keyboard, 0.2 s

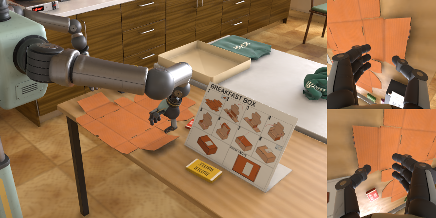R -8 907 1402, -32 91 27, -71 -42 57, 46, tips 0 -33 145, 23 31 146, 0 31 146, -23 31 146. L -355 907 1759, 28 90 -34, -54 44 72, 47, tips 0 33 145, 23 -32 147, 0 -32 147, -23 -31 146. Base. Camera 1011, 0 51 86, 100 0 0

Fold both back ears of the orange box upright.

R> d3 f6 w12 k1 q12 l2 z20 thumb 0 -7 0 index 0 6 0 middle 0 6 0 ring 0 6 0 L> d11 f6 w5 i2 e12 l1 z19 thumb 0 7 0 index 0 -7 0 middle 0 -7 0 ring 0 -7 0
